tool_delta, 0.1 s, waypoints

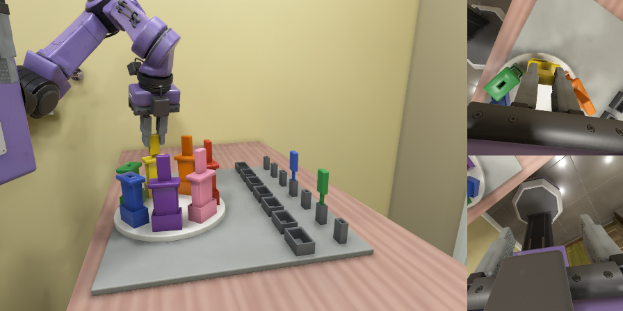R -272 -3 297, 0 100 0, -14 0 -99, 94. L -183 141 651, -18 94 30, 84 0 54, 23. Base. Camera 1174, 0 27 96, 100 1 0

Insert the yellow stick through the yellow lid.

R500500500 L498499507500500500489 B500500500
